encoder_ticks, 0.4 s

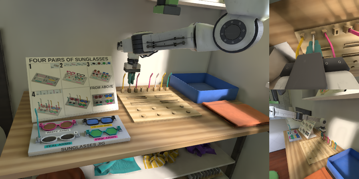R joints -38 75 90 39 -80 -77 -8, 962 157 89, 3 0 -100, 12 -99 0, 8. Torso joints 461. Base. Camera -172 419 508, 90 -23 -37, -21 -97 9
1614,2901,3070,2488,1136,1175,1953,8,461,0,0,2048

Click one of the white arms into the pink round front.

1605,2912,3066,2508,1137,1161,1944,0,461,0,0,2048
